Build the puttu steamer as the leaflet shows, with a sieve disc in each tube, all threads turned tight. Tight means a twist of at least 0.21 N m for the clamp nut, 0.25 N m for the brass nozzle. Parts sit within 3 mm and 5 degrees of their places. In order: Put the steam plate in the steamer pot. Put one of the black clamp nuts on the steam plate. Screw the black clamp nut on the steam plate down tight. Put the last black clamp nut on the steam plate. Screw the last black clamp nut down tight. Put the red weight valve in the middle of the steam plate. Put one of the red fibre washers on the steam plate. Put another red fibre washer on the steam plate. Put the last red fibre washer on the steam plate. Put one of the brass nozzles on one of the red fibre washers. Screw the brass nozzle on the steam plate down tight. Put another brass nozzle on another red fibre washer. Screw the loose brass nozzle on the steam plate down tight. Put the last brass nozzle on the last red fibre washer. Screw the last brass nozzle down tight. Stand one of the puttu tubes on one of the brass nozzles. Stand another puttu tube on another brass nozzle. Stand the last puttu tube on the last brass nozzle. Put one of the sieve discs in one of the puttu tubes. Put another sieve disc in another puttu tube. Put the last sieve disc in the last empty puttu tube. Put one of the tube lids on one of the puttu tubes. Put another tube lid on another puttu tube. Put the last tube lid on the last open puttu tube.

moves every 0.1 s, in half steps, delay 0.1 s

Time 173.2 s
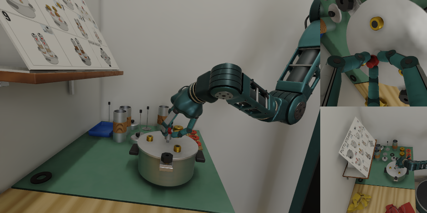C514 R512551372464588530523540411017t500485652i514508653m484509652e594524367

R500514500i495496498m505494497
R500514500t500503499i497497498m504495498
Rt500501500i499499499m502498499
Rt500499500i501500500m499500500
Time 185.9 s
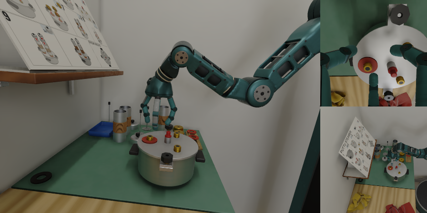C514 R503548390499600499578500437065t500459653i535520652m465520652e578516382

R549496595500532498500
R551500595500532500500
R551502595500530500500
R553506594500532498500
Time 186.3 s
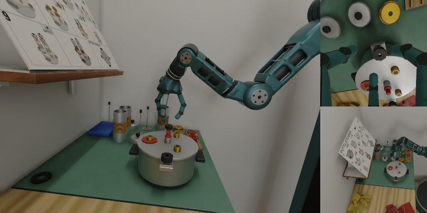C514 R513547410499600499562500421065t500459653i536520652m465520652e583520390

R555510592500532498500
R556514590502532498500
R558518587502532500500
R560522585502534500500
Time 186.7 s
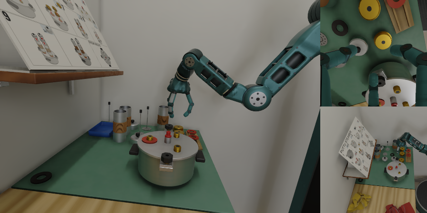C514 R525550429499600499542499409065t500459653i536520652m465520652e589522396

R559528583502534500500
R561534581500534498500
R560540579500534498500
R562544574502534498500
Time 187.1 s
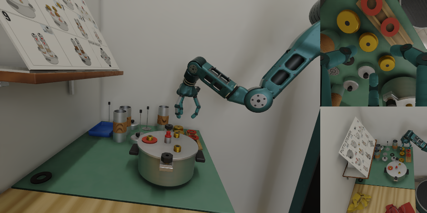C514 R537557445499600498519499402065t500459653i536520652m465520652e595524402

R558550567502534500500
R553554558502532500500
R539552540502526500500
R524542522502520500500
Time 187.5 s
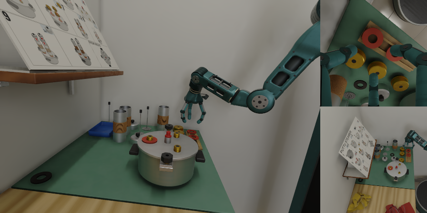C514 R548567457500600499497499400065t500459653i536521652m465520652e600526404

R512524508502512500500
hold
R500500500
hold
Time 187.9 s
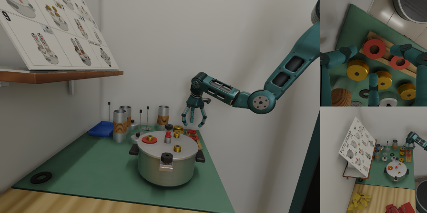C514 R549571459500600500491500400065t500459653i536521652m465520652e601526404

R500502500
R500516500500502500500
R502530498500504498500
R502538498500504498500
R500538498
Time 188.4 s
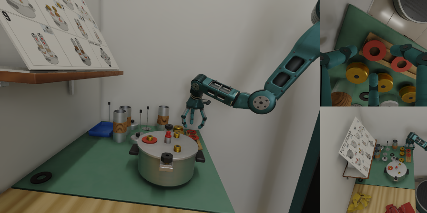C514 R550575458501600500490500401065t500459653i536521652m465520652e601526404

R500536500502502500500
R500530500
R502516500
hold
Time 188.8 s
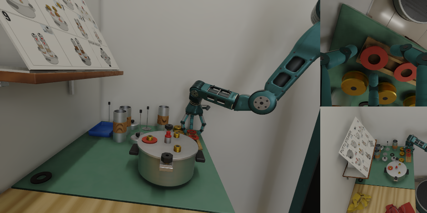C514 R550581458501600500488500401065t500459653i536521652m465520652e602526403

R500500500
Rt500503500i498499500m502499500
Rt500505500i496498500m504498500
Rt500505500
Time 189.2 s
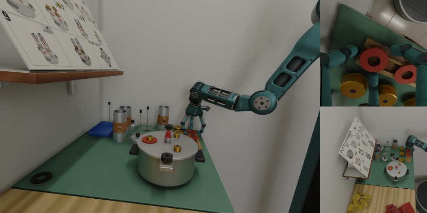C514 R550582458501600500488501401062t500461653i534520652m466520652e602526403

Rt500505500i496498500m504498500
Rt500505500i496498500m504498500
Rt500505500i496498500m504498500
Rt500505500i496498500m504498500
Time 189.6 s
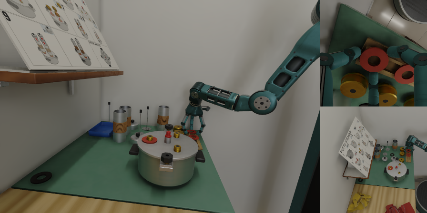C514 R550582458501600500488501401051t500468653i530517652m470517652e602526403

Rt500505500i496498500m504498500
Rt500505500i496498500m504498500
Rt500503499i497498499m503498499
Rt500506497i493496497m508496497
Rt500506497i491495497m509495497
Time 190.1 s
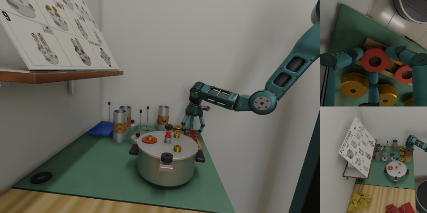C514 R550582458501600500488501401046t500471653i528516653m472516653e602526403

hold
R500492500
R500484500i493496498
R500480500
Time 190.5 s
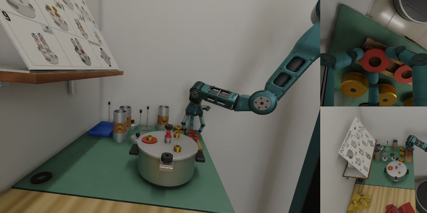C514 R550580458501600500488501401045t500471652i527516652m472516652e602526403

R500482500
hold
hold
R500500500
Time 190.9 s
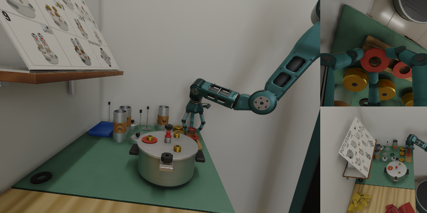C514 R550578458501600500488501401045t500471652i527516652m472516652e602526403

hold
R499498496
R495488483500494502500
R491476461500486502500
R482464434502476502500
R477456413502468502500
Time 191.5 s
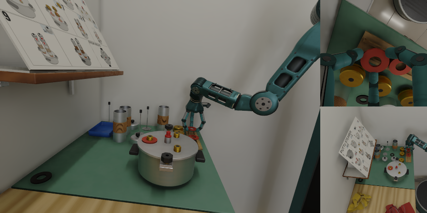C514 R548575453500600501495501400045t500471652i527516652m473516652e604528400

R473452403500466502500
R473452401500466502500
R471454402500466500500
R468456400500466500500
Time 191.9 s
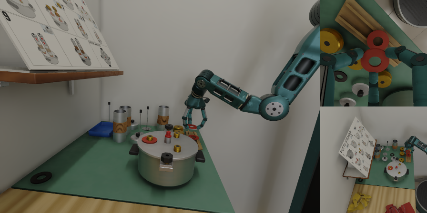C514 R543565434498600503519503402045t500471652i527516652m473516652e606530392

R466458400498468500500
R464460401498470500500
R464460401498472498500
R464460399498472498500i492497498
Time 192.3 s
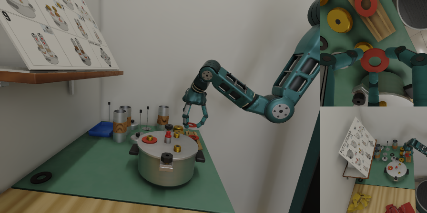C514 R536556413498600502540503408045t500471652i527516652m473516652e602529387

R464462399498472498500i492497498
R462464399498472500500i492497498
R460468399498474500500i492497498
R462470399498474498500i492497498
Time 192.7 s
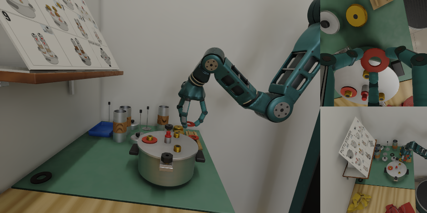C514 R528549392498600502557503418045t500471652i527516652m473516652e595526381

R462472399500472498500i492497497
R460476397498472498500i492497497m509496497
R460486399498472498500i492497497
R463500407498472498500i492497498
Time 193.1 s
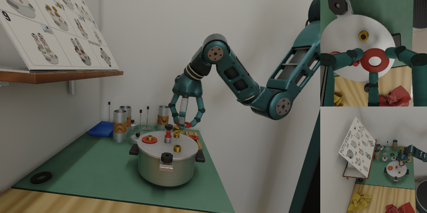C514 R520543371499600501572501431045t500471652i527516652m472516652e587521372

R477520437498480498500i492497498
R491532469498490498500i492497498
R499526492498496500500i492497498
Ri492497498
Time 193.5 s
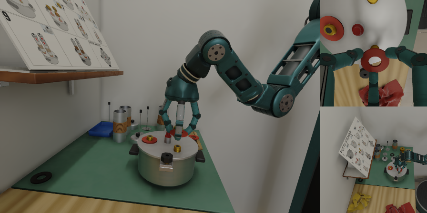C514 R516547360501600500580500440045t500471652i527516652m473516652e586520369

Ri491497498m509496497
Ri491497498m509496497
R500504500i491497497m509496497
R500518502i491497497m509496497
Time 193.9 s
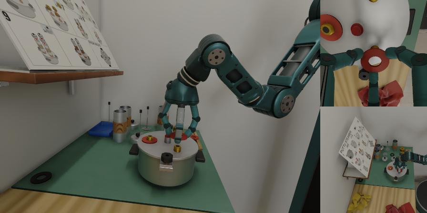C514 R516548360500600500580500440045t500471652i527516652m473516652e586520369

R500532502i491497497m509496497
R500534502i492497498m509496497
R500530500i492497498m509496497
R500526500t500505499i492497497m509496497
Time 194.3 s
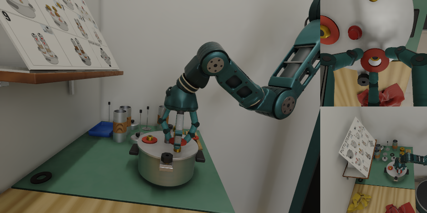C514 R516554360500600500580500440045t500471652i527516652m473516652e588521370

R500522500t500504499i494498498m507497498
R500512500t500501499i498499499m502499499
R500504500t500500499i501500500m499500500
Rt500499500i501501500m499501500
